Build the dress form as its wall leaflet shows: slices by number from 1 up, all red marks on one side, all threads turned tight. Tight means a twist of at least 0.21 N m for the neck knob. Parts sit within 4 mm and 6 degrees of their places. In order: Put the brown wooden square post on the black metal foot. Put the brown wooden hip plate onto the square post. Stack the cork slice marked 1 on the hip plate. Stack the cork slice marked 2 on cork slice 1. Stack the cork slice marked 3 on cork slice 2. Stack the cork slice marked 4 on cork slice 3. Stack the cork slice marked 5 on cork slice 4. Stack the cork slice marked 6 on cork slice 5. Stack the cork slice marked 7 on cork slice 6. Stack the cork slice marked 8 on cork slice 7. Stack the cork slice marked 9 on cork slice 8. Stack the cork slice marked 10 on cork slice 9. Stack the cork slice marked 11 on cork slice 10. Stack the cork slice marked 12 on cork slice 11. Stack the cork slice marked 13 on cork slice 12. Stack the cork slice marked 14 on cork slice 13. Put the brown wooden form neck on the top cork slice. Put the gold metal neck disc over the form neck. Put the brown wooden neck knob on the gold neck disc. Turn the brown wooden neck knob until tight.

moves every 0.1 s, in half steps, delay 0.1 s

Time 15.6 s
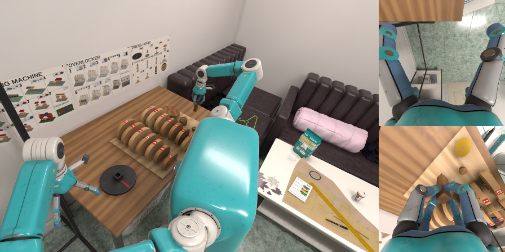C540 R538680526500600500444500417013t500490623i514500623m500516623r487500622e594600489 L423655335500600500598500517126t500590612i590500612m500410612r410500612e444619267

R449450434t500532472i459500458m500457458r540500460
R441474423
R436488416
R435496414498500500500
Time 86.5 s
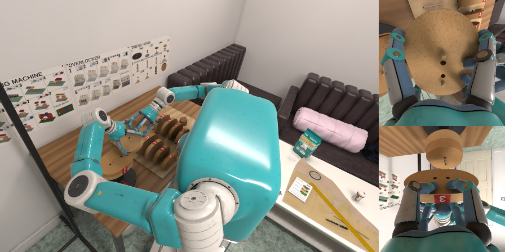C540 R458661425442557442521442421026t500480622i521500622m500520622r479500622e546641498 L452666418542580543493456590126t500579619i581500618m500420619r422500619e449628325

Ri456501461m502457461r541501463 Lm500505503r498500499
Ri456501461m502457461r541501463 Lt500493503i487500505m500512504r511500504
Ri456501461m502457461r541501463 Lt500476508i462500510m500537508r536500508
Ri456501461m502457461r541501463 Lt500461508i439500505m500560503r560500503
Rt500525485i463501473m502463473r535501474 Lt500456507i435500500m500564498r566500499
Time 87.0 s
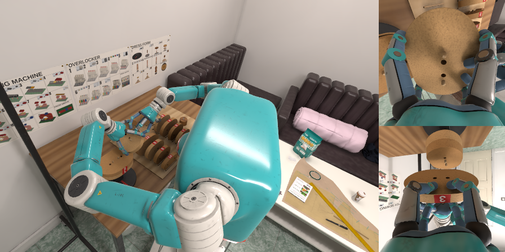C540 R458661425442558442521442421026t500480622i521500622m500520622r479500622e546641498 L452666418542580542493456590126t500579619i576500620m500425621r424500621e449628325

Rt500509496i485501494m501485494r514501494 Lm500562498
R502496500t500499500i501500500m500501500r499500500 Lt500457506i439500499
R504494501t500498500i502500500m500502500r498500500
R507492505t500498500i503500500m500503500r497500500 Lm499560498r565501499
R517482517500500500500t500497500i503500500m500503500r497500500
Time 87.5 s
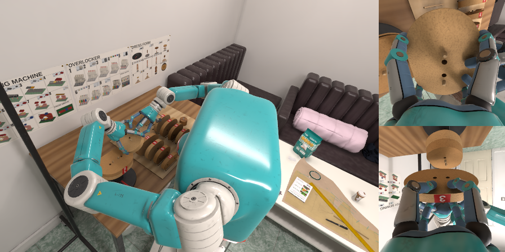C540 R458660425442558442521442421032t500477622i524500623m500522623r477500623e547640498 L452666418542580543492456590126t500579619i574500621m500429622r425500620e449628325

R530474531502504498500t500492500i508500500m500510500r491500500 Li440501500m499560498r565501499
R538486542502512489500t500491500i508500500m500509500 Li440501500m499560498r566501499
R539502548501522482500t500494500i505500500m500506500 Li441502500m499560498r566502499
R536514550502526477500t500498500e545482510 L499496496499508504500t500455507i441502500m498560498r566502498
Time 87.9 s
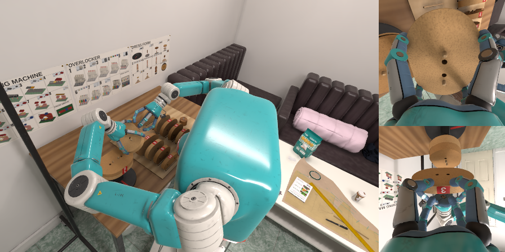C540 R464657432442560445515442420047t500470623i530500623m500530623r470500623e553634502 L452667418542580542493456590126t500579619i574500621m500428622r425500620e449628325

R533522549502528477500r499500501e538486507 L494498491498516509500i441502500m498560498r566502498e504496509
R531524545502528477500 L492498489498524513500i441502500m498560498r566502498
R529522546502528475500 L492500487499528516500i441503500m498560498r566503498
R527522548504528475500 L491498485499532516500i442503500m498560498r566503498
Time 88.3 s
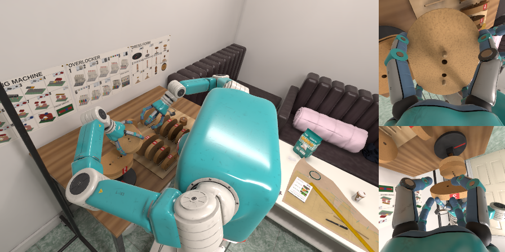C540 R471662443443570458488443419051t500467623i532500623m500532623r467500623e562630504 L451667416542583537505457590126t500579619i574500621m500428622r425500620e449627327

R527524550504530477500 L489500486499532516500i442503500m497560498r566503498
R526522550502530477500 L491498485497532517500i442504500m497560498r567503498
R526522550502528475500 L491498485497532519500i442504500m497560498r567504498
R526522550502528475500 L492498487499532518500i442504500m497560498r567504498
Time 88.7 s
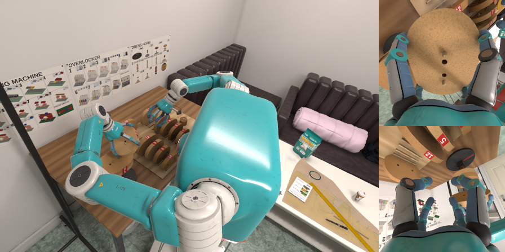C540 R477667454448581472460449424051t500467623i532500623m500532623r468500623e567625505 L448668413539589526532461586126t500579619i574500621m500428622r425500620e449623329

R523522549504528477500 L491500485499532516500i443504500m497560498r567504497
R523522549504528477500 L491500485497532517500t499454506i443504500m497560498r567504497
R521522549504528475500 L491498485497532517500t499454507i443505501m496559499r567504498
R523522549502528475500 L492498487497532517500t499454507i444505501m496559499r567504498
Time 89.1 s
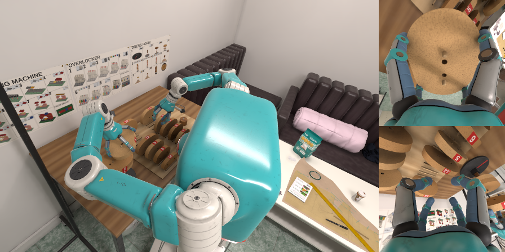C540 R481672464457589483439458433051t500467623i532500623m500532623r468500624e569621506 L446668410532593517554467577126t500579619i574500621m500428622r425500620e449620331

R523522549502528477500 L492500487499532516500t499454507i444505501m496559499r567504498
R523522549504530477500 L493500485499532516500t499454506i444505501m496559498r568505497
R521522549504530475500 L491498485497532519500t499454506i445505501m496559498r568505497
R522522551502528475500 L491498485497532519500t499454506i445505501m496559498r568505497
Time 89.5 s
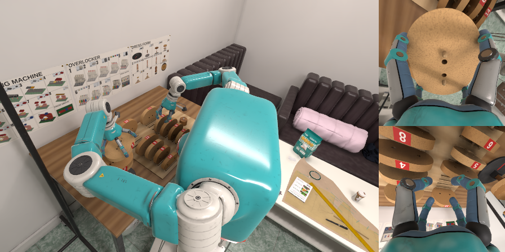C540 R487679477473596493417474451051t500467623i532500623m500532623r468500624e568620507 L444669406522597508578478559126t500579619i574500621m500428622r425500620e448617331

R522522551502528477500 L491500485499532516500t499453506i445505501m496559499r568505497
R523522547502526479500 L491502485499532516500t499453506i445505501m496558499r568505497
R520520543502524479500 L491502485499530516500t499453506i446506501m496558499r568505497
R517516538503520481500 L493512485499528514500t499453506i446506501m496558499r568505497
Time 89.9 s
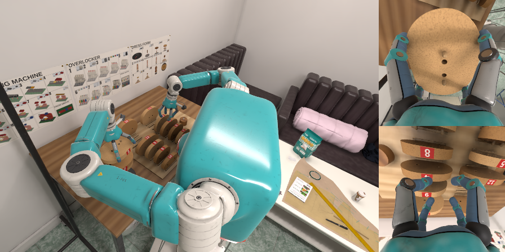C540 R492684488490599498405490470051t500467623i532500623m500532623r468500624e567620507 L441670403510600502592490538126t500579619i574500621m500428622r425500621e447615330

R514512530502516487500 L494526487498524513500t499453506i446506502m495558499r568505497
R507506517501510494500 L496538491498516509500t499453506i447506502m495558499r568506497
L501538496499508504500t499453506i447506502m495558499r569506497
R502498500 L502524500t499453506i447506502m495557499r569506497
